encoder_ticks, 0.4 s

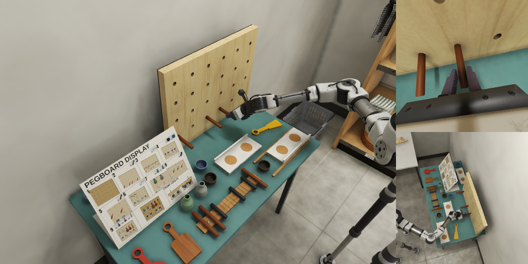R joints 65 86 -107 91 43 -45 -114, 894 -231 842, 68 -19 -71, -27 -96 0, 23. Torso joints 664. Base. Camera 503 830 1801, 34 -63 -70, -87 -49 1
2791,3027,827,3082,2537,1536,751,23,664,0,0,2048

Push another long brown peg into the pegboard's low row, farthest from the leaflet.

2796,3031,829,3091,2540,1533,752,32,664,0,0,2048
